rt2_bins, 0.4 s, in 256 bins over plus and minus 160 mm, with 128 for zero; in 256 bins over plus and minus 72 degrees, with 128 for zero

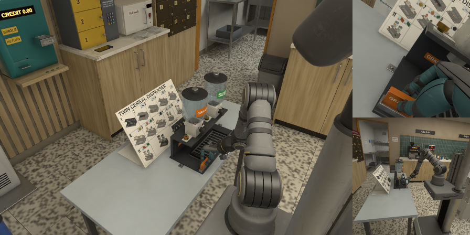R 365 -263 51, 14 22 -96, 98 -13 12, 5, tips 13 28 105, 19 45 106, 4 48 105. Base. Camera -24 485 887, 48 -66 -57, -81 -59 -1

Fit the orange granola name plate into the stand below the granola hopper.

0 130 127 123 129 132 128 255 128 128 128 128 128 128 128 128 128 128 128 128
